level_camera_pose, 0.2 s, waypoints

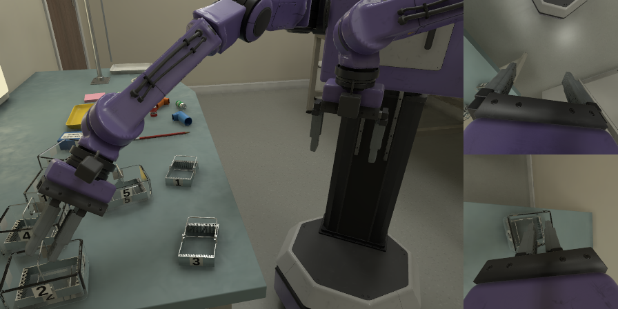R -272 350 361, -42 70 -58, -73 -64 -24, 20. L 208 285 553, 0 100 0, 91 0 -41, 94. Camera 431, 0 47 88, 100 0 0
R432587340458570442427436476020 L552571388500600500591500459094

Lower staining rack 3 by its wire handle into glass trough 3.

hold
